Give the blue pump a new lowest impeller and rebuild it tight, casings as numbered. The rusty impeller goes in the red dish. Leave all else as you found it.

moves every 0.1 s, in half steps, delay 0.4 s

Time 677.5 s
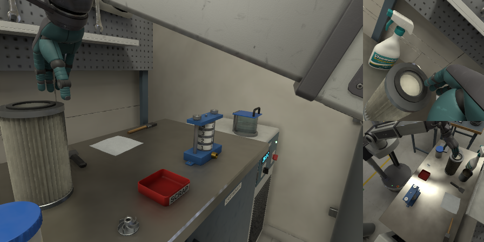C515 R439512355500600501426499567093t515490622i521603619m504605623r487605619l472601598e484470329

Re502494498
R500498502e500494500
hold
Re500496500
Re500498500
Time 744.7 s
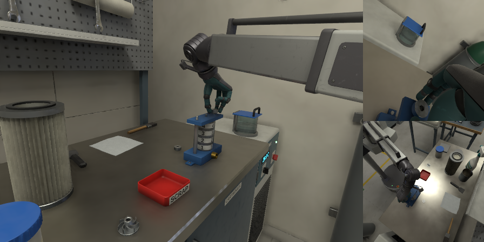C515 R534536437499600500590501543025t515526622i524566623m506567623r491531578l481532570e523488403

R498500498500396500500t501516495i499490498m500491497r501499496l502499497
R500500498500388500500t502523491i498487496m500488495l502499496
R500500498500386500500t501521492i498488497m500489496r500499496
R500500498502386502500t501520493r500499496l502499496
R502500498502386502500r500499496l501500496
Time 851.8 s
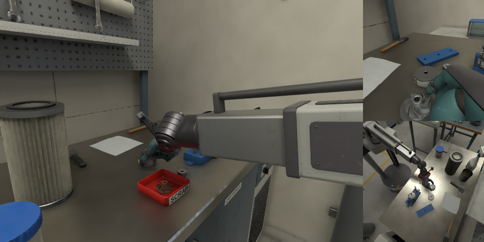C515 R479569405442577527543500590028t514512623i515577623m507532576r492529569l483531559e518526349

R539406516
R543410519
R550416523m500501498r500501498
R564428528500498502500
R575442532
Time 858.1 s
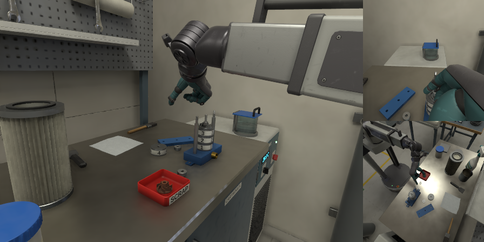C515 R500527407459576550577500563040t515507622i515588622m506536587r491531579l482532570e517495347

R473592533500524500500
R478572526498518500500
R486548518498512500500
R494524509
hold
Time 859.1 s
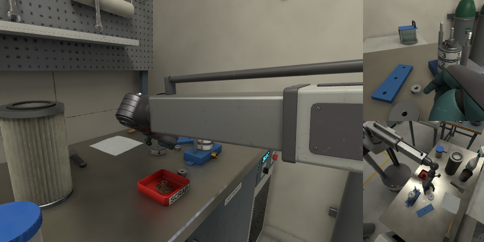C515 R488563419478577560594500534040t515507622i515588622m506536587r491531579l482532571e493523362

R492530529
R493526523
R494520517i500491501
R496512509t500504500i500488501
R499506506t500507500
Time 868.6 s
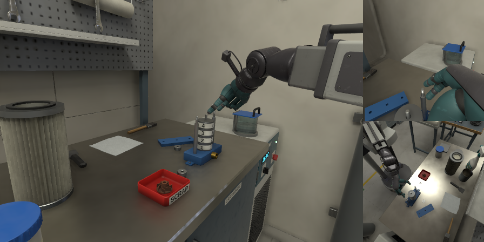C515 R532531421441576526541501591093t515491622i522603619m506597623r492532578l482532570e564496359

R479478524500486488500t500508500i500494502m500492500
R463476541500478480500t500511500i500491503m500489500
R450488553499470473500t500511500i500492502m500489500
R445512560498464469500t500505500i500494502m501496500
R445534560499462467500t500504500i500498501m501496500
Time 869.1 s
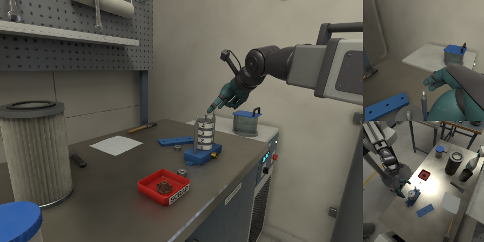C515 R530529423443579524537498593091t515495622i524601620m506601623r492532578l482532570e562494362

R447552558501462465500t500503500i500497501
R447564556501464467500t500502500i500495501m500499500
R447572556500464469500t500507500i500492501m500497500r500499497l501500498
R448576554500466469500t500501500i500499500m500499500r499500500l501500500
R448574554500466469500t500504500i500499500m500496500r500500499
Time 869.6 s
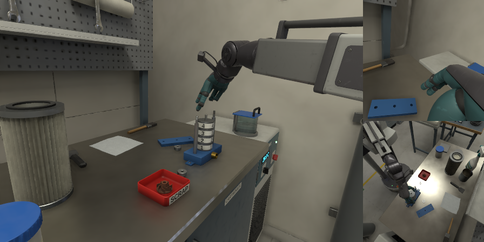C515 R517535437464593508505493600072t515505622i524592622m507590623r492532578l482532570e549493384

R448572552500468469500t500497500i500503500m499500500r500500501
R456560544499472475500m500501500
R469544530499480484500
R484524517500488490500
hold
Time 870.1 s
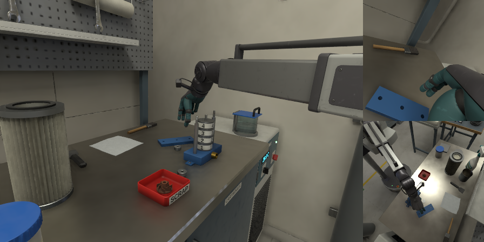C515 R504555452491600500471497596064t515509622i524588623m506587623r491531578l482532570e533505405

hold
R500500500
hold
R498510500
R498526500
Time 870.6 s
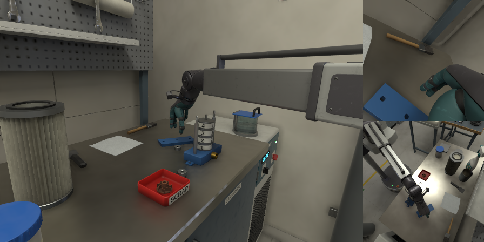C515 R500561456500600500461501592068t515506622i524589623m507589623r491531578l482532570e527509411

R500538502
R500542502
R500538500
R500530500
R500520502t500503500i500498500m500497500
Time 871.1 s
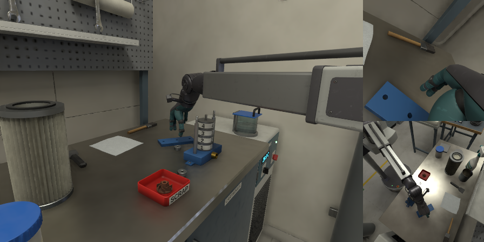C515 R500566456500600500461500592068t515506622i524589623m507589623r491531578l482532570e527513411

R500512500t500506500i500495500m500493500
R500506500t500509500i500492500m500490500
Rt500508500i500495500m500495500
Rt500496500i500495500m500496500
Rt500506500i500496500m500494499r500500499
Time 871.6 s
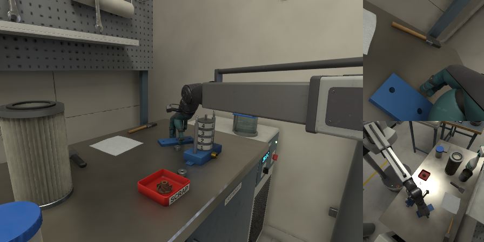C515 R500573456500600500461500592063t515509622i524587623m507586623r491531578l482532570e527520411

Rt502528494i499485499m499483496r500499496l501500497
Rt505548482i498475496m499475491l501499496
Rt505548480i498474495m499474490r500499496l502499496
R500494500t504543483m499473491r500499496l502499496
R500482500t503538487i498477496m499477493r500499496l502500496
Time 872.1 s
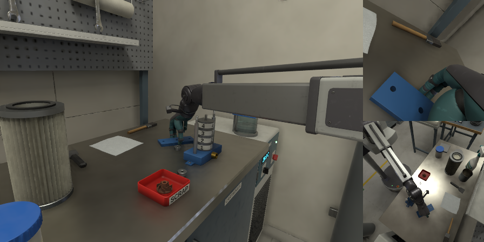C515 R500573456500600500461500592051t515513622i524579623m506579623r492531578l482532569e527520411

R502466498500498500500t502532491i498482498m499481495r500499496l501499496
R506454493500494500500t501524494i499487499m500485497r500499496l501499496
R509436488500488500500t501517496i499490499m500489498r500499496l500500497
R514418481500484500500t500512497i499493499m500491498r500499496l500500498
R519406475500480500500t500508498i499494499m499492498r500499496l500501498
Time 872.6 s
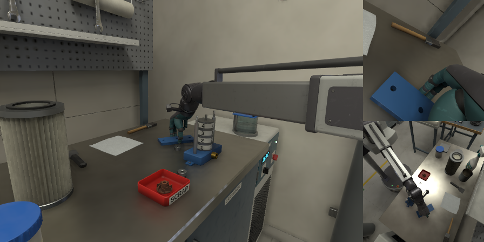C515 R500570456500600500461500592050t515514623i524579623m506579623r492529572l484531562e527517411

R522402474500478500500t499506499i500495500m500494499r500500496
R525404470500476502500t499505499i500496500l500501500
R530408463500474502500t500508499i500494500m500493499
R539420451500472500500t500512498i499493500m500492498r500501498
R548438438500472500500t500514498m499491498r500501497l501500500
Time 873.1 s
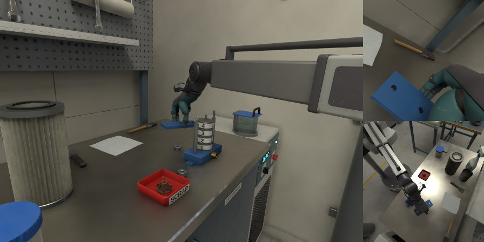C515 R504549451500600500447500585052t515513622i524580623m506579623r492528567l483531558e534499407

R556462430498472500500i499493500
R558484426498474500500t501515497
R552498435498480500500t501517497i500492499m500490498
R541502451498486500500t501518496i500491499
R525504470498490500500t501520496i499489499m500488497
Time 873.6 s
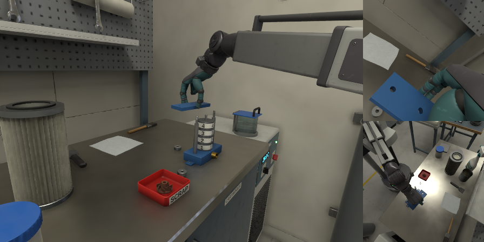C515 R516530436500600500428500569052t515512622i523579623m506579623r492529565l483531557e549483398

R511502488t501518496i499490499m500489497
Rt501516497i499491500m500490498
Rt501515497i499492499
Rt501514497m500491498
R498504500
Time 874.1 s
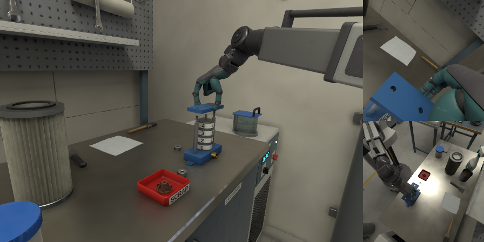C515 R525531425500600500420500560051t515513622i524579623m506579623r492529565l483531557e559484389

R498514500
R500518502i500493500
R500516502t500513498m499491498
R500512500
hold
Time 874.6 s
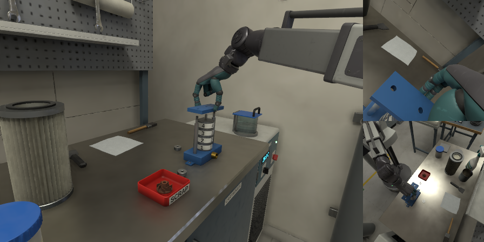C515 R525532425500600500420500560051t515513622i523579623m507579623r492529565l483531557e559485389

hold
hold
R500504502
R500510502
R500518500
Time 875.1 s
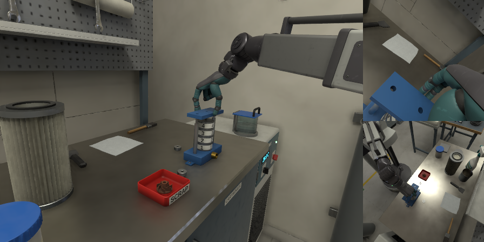C515 R525535425500600500420500560051t515513622i524579623m506579623r492529565l483531557e559487389

R498520500
R498516500
R500510500t500510499i499494500m500493499
R500504502t500504500i500498500m500498500r500500499
R500500502500498500500t500499500i500501500m500501500r500499500
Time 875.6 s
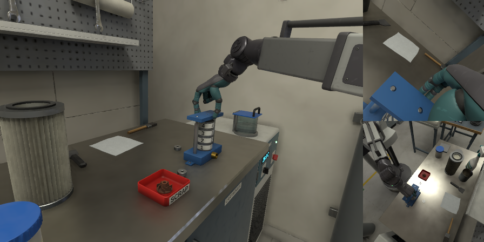C515 R525538425500600500420500560051t515513622i524579623m506579623r492529565l483531557e559490389

Rr499500500
Ri500501500m500501500r500500499
Rt500499500i500501500m500501500r500501499
Rt500497500i500503500m500503500
Rt500493500i500507500m500508500r500500503l500500502
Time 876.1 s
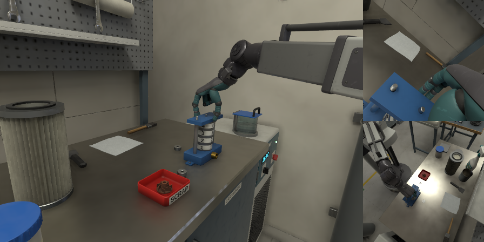C515 R525540425500600500419500559055t515511623i524581623m506581623r492529565l483531557e559491389

Ri500507500r499499506l499500505
Rt500498500r499499506l500499507
R500498500r499500505l499501508
R498480498
R494460491t500504499m500498499r500503506l499502507
R480456467500498500500t500507499i500497500m500495499
R467462442t500510500i500493500m500492500
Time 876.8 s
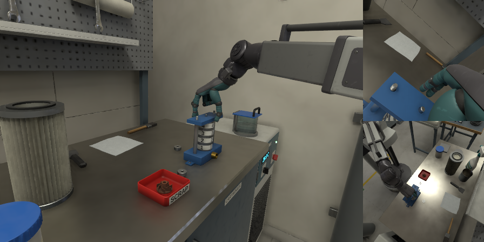C515 R525540425500600500419500559069t515505623i524589623m506589623r492528571l483530563e559491389

R458478420500496500500t500510500i500490500m500490500
R453492411500496500500i500490500m500495500
R453520413500496500500t500505500i500496500m500495500l501500500
R457546422500496500500t500501500m500499500
R466570438498494500500t501507498i499493499m500491498r500499498l501500499
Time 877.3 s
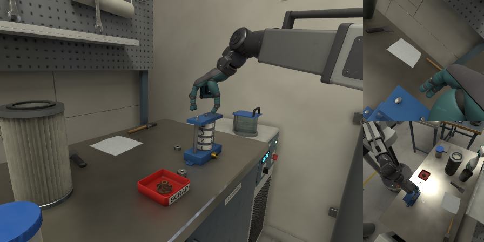C515 R520531416500600500419500558055t515513622i524584623m506582623r492531578l481532570e555483379

R473586453498494502500t500495500i500498500m500499500r499500500l500500501
R479594465500496502500t500497500i500499500m500500501l500500501
R483592472500496500500t500503500i500499500m500499500l500500501
R488574479t500502500i500501500m500501500
R493550486500498500500
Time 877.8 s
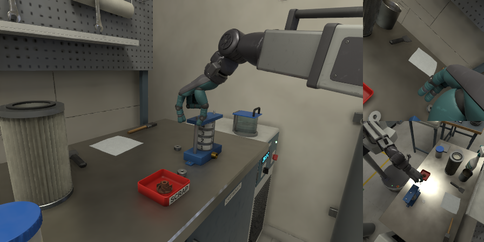C515 R509541395500600500416500555037t516522621i524574623m506573622r492531578l482532570e548495362

R495526493i500501500
hold
R500500502
hold
hold
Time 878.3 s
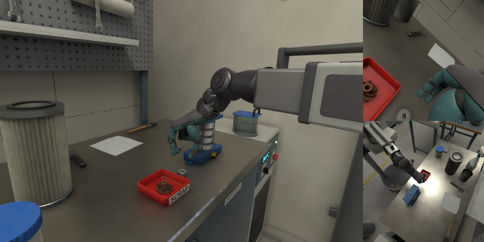C515 R506560389500600500415500552039t516521622i524575623m506575623r491531579l481532571e546509357

hold
R502518502
R501536504
R501544504
R500542502
R500536500
R500526502t500501500i500499500m500499500
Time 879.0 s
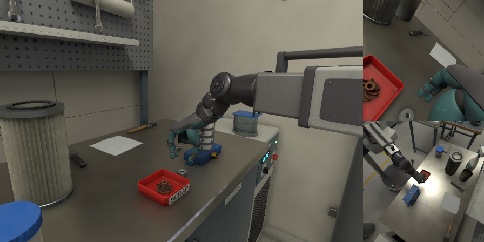C515 R506563389500600500415500552040t515520622i524575623m506575623r491531579l481532571e546512358

R500516502t500505500i500495500m500495500
R500508502t500508500i500492500m500492500
Ri500492500m500493500
Rt500504499i500499500m500498500r500500498l501500499
Rt499499500i500499500m500499500r500500499l501501500
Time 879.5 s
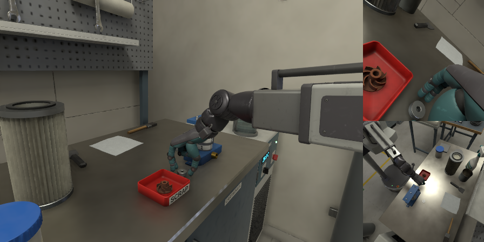C515 R506573389500600500415500552039t515521622i524574623m506575623r491531579l481532571e546519358

Rt499502500i500497500m500497500
Rt500503501m500496500
hold
Rt501503499m500500499l501500500
R500490502t501508497i499496499m500498499r500499496l501499496
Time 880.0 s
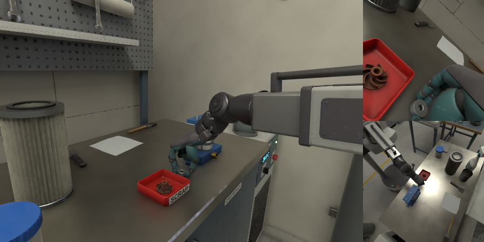C515 R506573389500600500415500552026t515527621i524568623m506568623r491532578l482532570e546519358

R502474502i499495499l502499496
R505458507500496500500t501509498i499493499m500495499r500499496l502499496
R508444512498492500500r500499496l502500496
R512424521500486500500t501509497i499492498r500499496l501499496
R515406528500482500500t501511496m500495498r500499496l501499496
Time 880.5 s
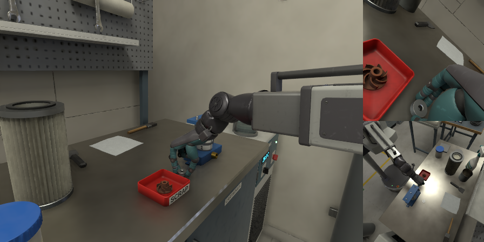C515 R506571389500600500415500552021t515529622i524566623m506565622r491531576l482532568e546517358

R518398532500482500500t501512496r500499496l501499496
R519398535500482500500r500499496
R524404542500480500500r500499496l500500498
R530414551498478500500t502512497r500499496l500501498
R539434567498478500500
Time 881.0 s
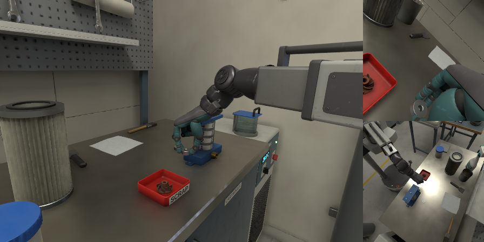C515 R509552394500600500410500543020t515529622i524565623m507564622r491530571l483530561e549499366

R546454581500480500500r500500496l500501499
R551478590500482502500
R554496593500482500500
R554508593500482500500
R551512590500482500500t502512496r500500497
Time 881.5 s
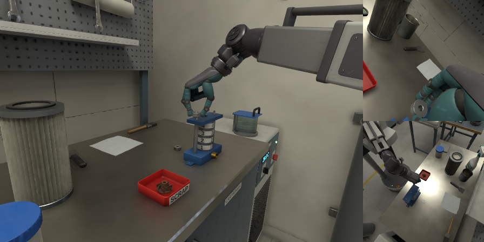C515 R517529408500600500403500525020t515529622i524565623m507564622r492528567l483531557e557482385

R542514574500486500500
R530510551500492500500
R515506526500496498500
hold
hold
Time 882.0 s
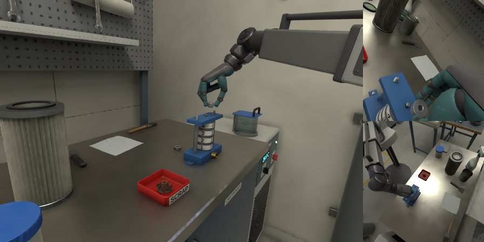C515 R531530432499600500400499508020t515529622i524565623m507564622r492528565l483531556e568483412

hold
hold
hold
R498508502
R496516501
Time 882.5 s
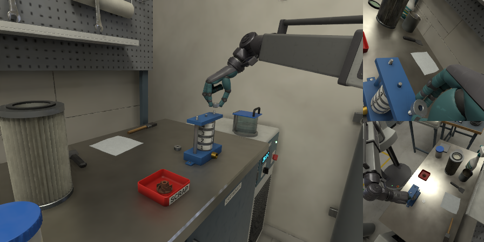C515 R534531437500600500400500505020t515530622i524565623m507564622r492528564l483531556e569483416

R496518501
R498516500
R500514500
R500512500
hold
hold
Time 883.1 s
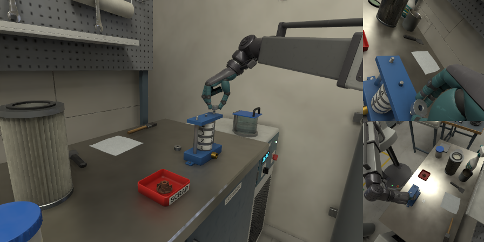C515 R534534437500600500400500505020t515530622i524565623m507564622r492528564l483531556e569486416

hold
R498502500500546500500
R498502500500592500500
R498502498500610500500t504512496m499497499
R496502499500612498500
